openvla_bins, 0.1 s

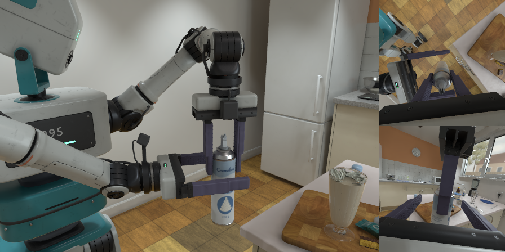R 97 97 669, 98 -7 17, 18 29 -94, 128. L 76 91 663, 2 96 29, 98 -7 16, 53. Camera 533, -2 -95 -30

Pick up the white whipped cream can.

128 128 128 128 128 128 175 128 128 128 128 128 128 85
